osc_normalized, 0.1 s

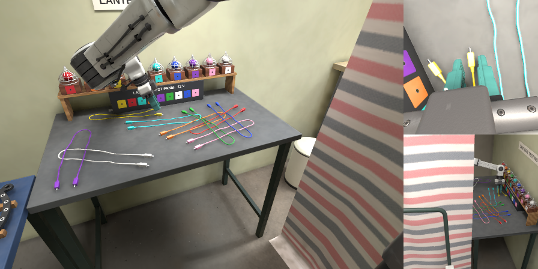R 849 37 871, -6 -36 -93, -98 19 -1, 22. Base. Camera -33 187 1309, 76 -33 -56, -39 -92 1

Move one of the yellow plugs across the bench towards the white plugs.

[0.005, 0.002, -0.048, 0.015, -0.011, -0.031, 0.53, 0.000, 0.000, 0.000]
